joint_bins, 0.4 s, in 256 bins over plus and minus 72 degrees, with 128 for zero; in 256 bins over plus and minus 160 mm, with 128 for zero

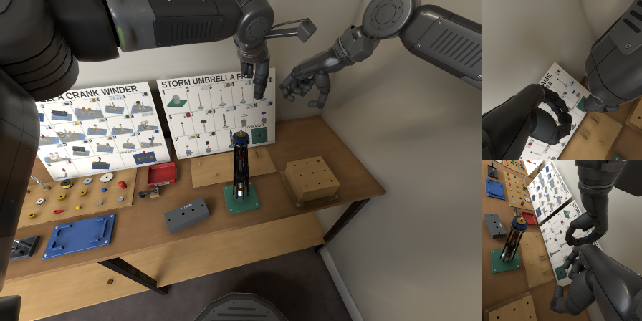R joints 109 42 -89 84 110 -66 -17, 550 -143 317, 0 0 -100, 51 86 0, 20, tips 17 22 107, 17 72 108, 7 44 74, -10 40 66, -22 39 60. L joints 122 6 -111 69 93 -60 54, 609 -39 322, 0 -1 -100, -98 19 0, 17, tips 15 -30 124, 24 -62 125, 6 -62 125, -10 -43 56, -22 -42 51. Torso joints 255. Base. Head 1 44. Camera 112 0 592, 67 2 -75, 2 -100 0

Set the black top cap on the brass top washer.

128 128 128 128 128 128 128 55 128 128 128 128 128 128 128 128 128 128 128 128 128 128 128 145 136 124 163 125 113 175 6 128 128 128 128 128 128 128 128 128 128 128 128 128 128 128 128 128 128 128 128 128
